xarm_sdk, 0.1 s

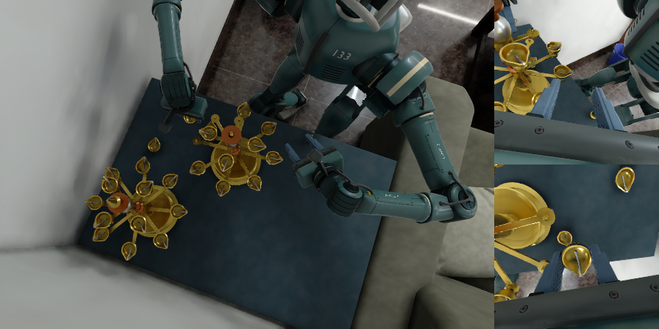R 495 -132 183, 0 0 -100, 53 -85 0, 40. L 347 150 279, -23 -79 -57, -96 29 -1, 48. Base. Camera 596 225 1120, -13 -15 -98, -74 68 0
right.set_servo_cartesian([495.4, -132.0, 183.0, 179.9, -0.2, 32.2])
right.set_gripper_position(306)
left.set_servo_cartesian([346.9, 150.2, 279.4, -179.4, -55.1, -107.2])
left.set_gripper_position(372)
base.move(0.0, 0.0, 0.0)

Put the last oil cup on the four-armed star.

right.set_servo_cartesian([478.3, -107.1, 233.6, 180.0, -0.1, 32.2])
right.set_gripper_position(229)
left.set_servo_cartesian([311.2, 159.7, 232.8, -179.2, -53.5, -114.7])
left.set_gripper_position(317)
base.move(-0.2, -0.1, 0.0)
